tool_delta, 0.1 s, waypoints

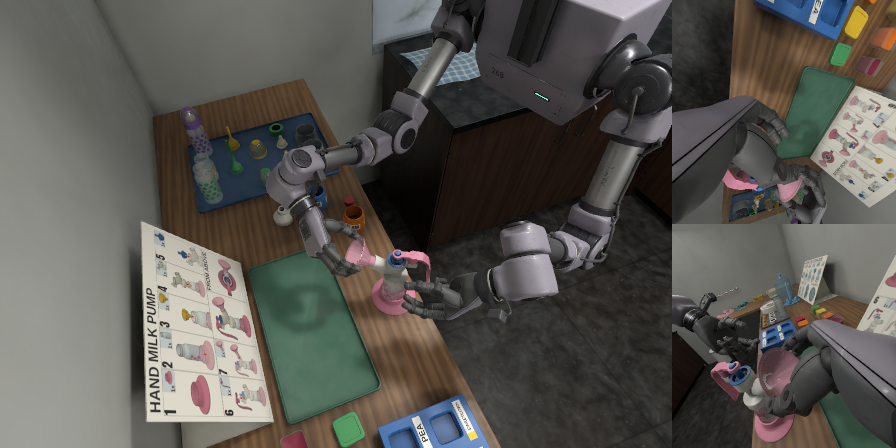R -8 733 479, 81 57 -15, -16 -3 -99, 66, tips 15 8 124, 24 90 125, 5 87 125, -12 43 56, -28 40 51. L 98 718 365, -96 4 29, -1 -100 9, 42, tips 15 -19 124, 23 -76 125, 5 -75 125, -11 -40 66, -27 -38 59. Base. Camera 1733, -6 79 61, 100 7 0

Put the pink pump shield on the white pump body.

R501500500499501499475t500515499i500492501m500492499r500499500l500499501 L500500500500501499501t500501500i500500500r500500500l500500500 B500500500
